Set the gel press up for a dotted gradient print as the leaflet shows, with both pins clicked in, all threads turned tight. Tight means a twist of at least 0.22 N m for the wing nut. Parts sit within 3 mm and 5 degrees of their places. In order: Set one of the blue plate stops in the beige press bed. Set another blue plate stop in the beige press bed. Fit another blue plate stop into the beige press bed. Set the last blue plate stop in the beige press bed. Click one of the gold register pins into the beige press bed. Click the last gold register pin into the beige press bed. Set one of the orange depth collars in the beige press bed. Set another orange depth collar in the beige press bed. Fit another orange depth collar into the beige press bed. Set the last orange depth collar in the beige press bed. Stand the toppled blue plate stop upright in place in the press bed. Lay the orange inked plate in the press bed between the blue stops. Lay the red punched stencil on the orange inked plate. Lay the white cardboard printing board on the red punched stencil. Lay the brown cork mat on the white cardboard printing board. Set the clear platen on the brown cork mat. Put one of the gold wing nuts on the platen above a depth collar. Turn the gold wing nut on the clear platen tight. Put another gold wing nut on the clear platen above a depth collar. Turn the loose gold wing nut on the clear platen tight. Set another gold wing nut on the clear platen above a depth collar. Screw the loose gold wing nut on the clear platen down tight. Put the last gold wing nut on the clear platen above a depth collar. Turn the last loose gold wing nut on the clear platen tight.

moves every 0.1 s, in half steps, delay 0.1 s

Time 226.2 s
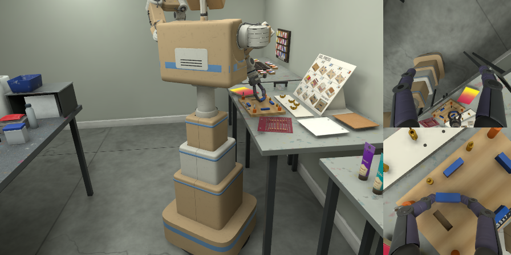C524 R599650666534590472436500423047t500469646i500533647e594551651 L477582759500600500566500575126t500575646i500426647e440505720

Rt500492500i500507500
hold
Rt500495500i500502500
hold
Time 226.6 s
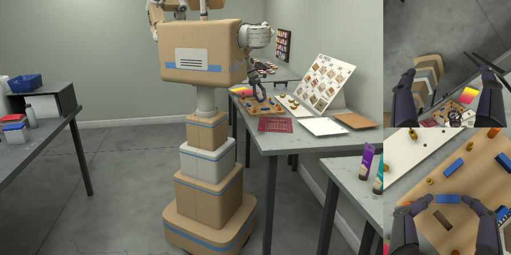C524 R599650666534590472436500423060t500462646i500539647e594551651 L477582759500600500566500575126t500575646i500426647e440505720

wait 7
R503498494509500511500
R504496493518500522500
R507494493522500529500
R504496493522498529500e580474454
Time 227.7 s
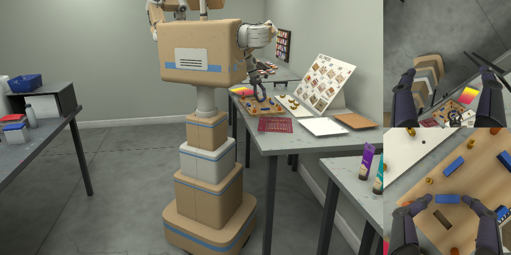C524 R599650666528593477436500423060t500461646i500538647e602548648 L477582759500600500566500575126t500575646i500426647e440505720

R503496494525498529500
R500494494525498529500
R503494494524498530500
R504496493522498529500
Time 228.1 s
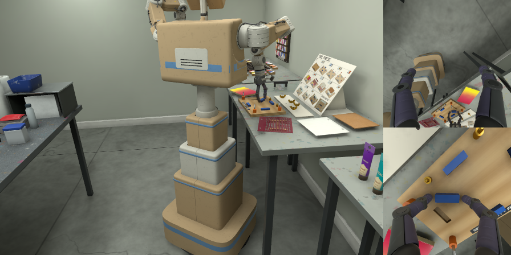C524 R599650665508599494437500422060t500461646i500538647e618544637 L477582759500600500566500575126t500575646i500426647e440505720

R504498493522500529500e568520421 Le507500504
R504498493524500530500e562530415
R505498494524500530500e555534412
R505500494524500530500e542530419
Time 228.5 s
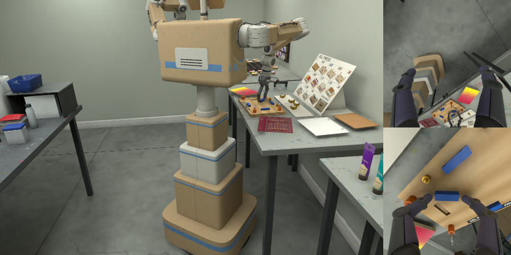C524 R599649665488599510437500422060t500461646i500538647e632547621 L477582759500600500566500575126t500575646i500426647e440505720

R503500494522500529500
R503500494524500530500
R503500494524500530500
R505502494524500527500
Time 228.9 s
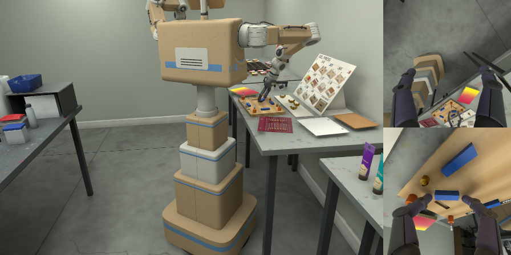C524 R599649665468591525438500422060t500461646i500538647e640553605 L477582759500600500566500575126t500575646i500426647e439505720

R504502496525500529500
R504502496524500527500
R501502496519500523500
R501502496513500518500
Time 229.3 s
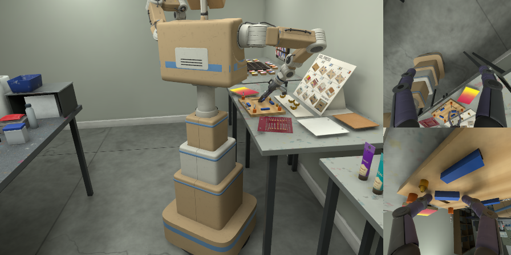C524 R600650665451578539438500422060t500461646i500538647e642559593 L477582759500600500566500575126t500575646i500426647e440505720

R500504497511500515500
R500504497509500511500
R500502497506500505500
R500498497503500503500
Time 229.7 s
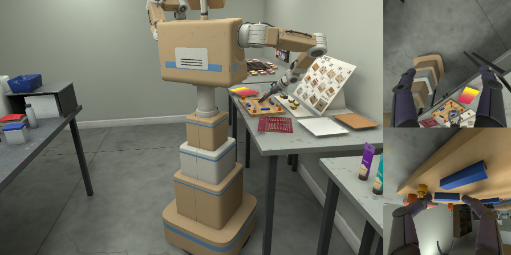C524 R600651664443568545438500422060t500461646i500538647e641563590 L477582759500600500566500575126t500575646i500426647e440505720

R499498499
hold
R499498499
hold
hold
R497498500
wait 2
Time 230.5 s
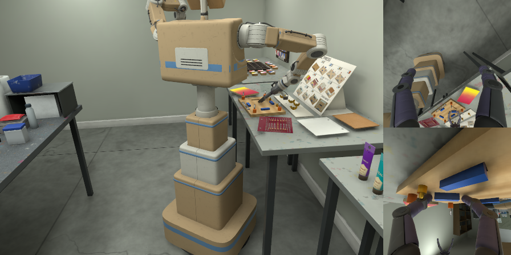C524 R600651664442567546438500422060t500461646i500538646e641564590 L477582759500600500566500575126t500575646i500426647e440505720

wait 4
Rt500505500i500495500
hold
Rt500505500
Rt500505500i500495500
Rt500505500i500495500
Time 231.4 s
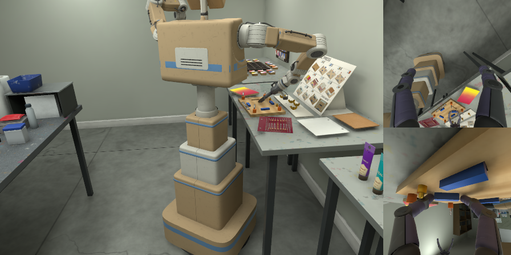C524 R600651665442567546438500421052t500466646i500534646e641564590 L477582759500600500566500575126t500575646i500426647e440505720

Rt500505500i500495500
Rt500501500i500499500
Rt500506499i500490498
Rt500512497i500481495
Rt500516495i500476493
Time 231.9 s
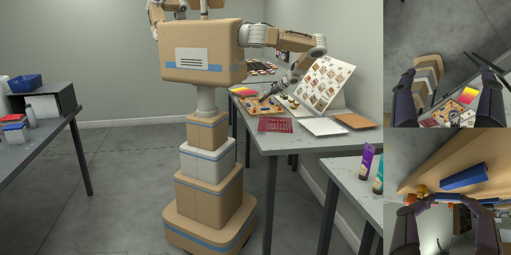C524 R600651665442567546438500422046t500469646i500532646e641564590 L477582759500600500566500575126t500575646i500426647e440505720

hold
Rt500517496i500477494
Rt500516496
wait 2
R499492499495502493500
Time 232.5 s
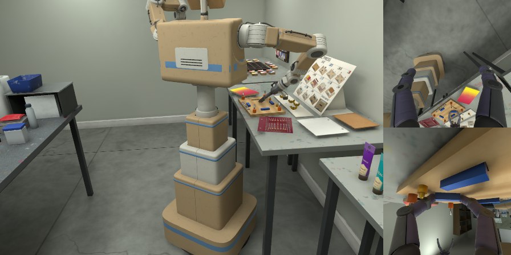C524 R600651665442567546438500422044t500470646i500531646e641564590 L477582759500600500566500575126t500575646i500426647e440505720

R497486500490502488500
R497484500487500485500
R496486502485498481500
R496488502481498477500
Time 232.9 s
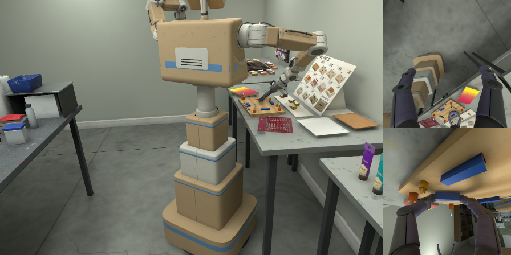C524 R600649665447573543437500422044t500470646i500531646e642561591 L477582759500600500566500575126t500575646i500426647e440505720

R496490502478500471500
R496492502476500470500e490460567
R493494502476500470500e483464574
R493494502475500468500
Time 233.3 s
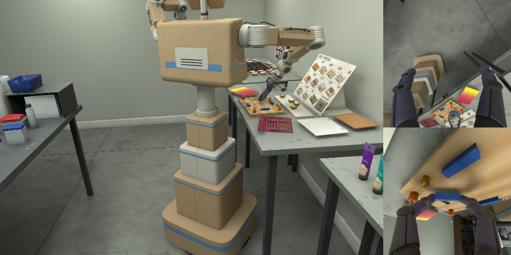C524 R600648665462587531438500422044t500470646i500531646e641554600 L477582759500600500566500575126t500575646i500426647e440505720

R494494503475500468500
R496496502475500468500
R496496502475500468500
R493496502475500468500
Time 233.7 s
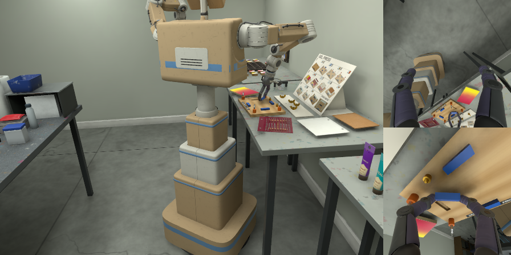C524 R599648665482597514438500422044t500470646i500531646e635548616 L477582759500600500566500575126t500575646i500426647e440505720

R493498502476500470500
R496498502476500470500
R496498502475500468500
R496498502475500468500
